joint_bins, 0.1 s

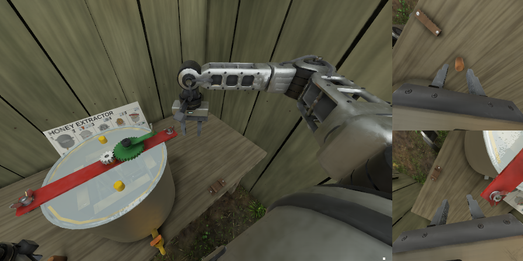R joints 87 47 -88 108 -92 90 93, 428 -187 326, 0 0 -100, 54 84 0, 43. L joints 59 71 -101 99 -110 53 -13, 340 380 95, 0 0 -100, 76 65 0, 43. Torso joints 472. Base. Head -28 44. Camera 113 -39 669, 64 -34 -69, -47 -88 0

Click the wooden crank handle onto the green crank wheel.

125 133 127 127 126 125 122 101 128 128 128 128 128 128 128 101 128 128 128 128 128 128
